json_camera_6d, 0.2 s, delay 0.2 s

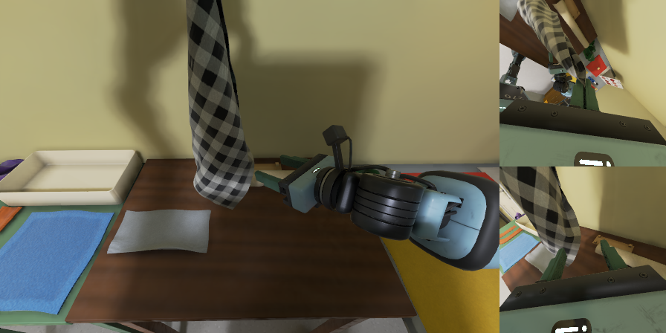R 51 4 426, -61 -22 76, 76 -46 47, 64. L -49 -249 219, 54 49 69, 64 -77 4, 2. Base. Head 0 45. Camera 1336, 0 -71 -70
{"right": {"position": [0.051, 0.004, 0.426], "rotation": [-0.244, -0.862, -0.445, 0.755, -0.457, 0.470], "gripper": 0.064}, "left": {"position": [-0.049, -0.249, 0.219], "rotation": [-0.546, -0.420, 0.725, 0.642, -0.766, 0.039], "gripper": 0.002}, "base": [0.000, 0.000, 0.000], "head": [0.000, 0.779]}

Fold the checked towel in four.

{"right": {"position": [0.051, 0.004, 0.426], "rotation": [-0.244, -0.862, -0.445, 0.755, -0.457, 0.470], "gripper": 0.064}, "left": {"position": [-0.049, -0.249, 0.218], "rotation": [-0.546, -0.419, 0.725, 0.641, -0.766, 0.040], "gripper": 0.002}, "base": [0.000, 0.000, 0.000], "head": [0.000, 0.778]}
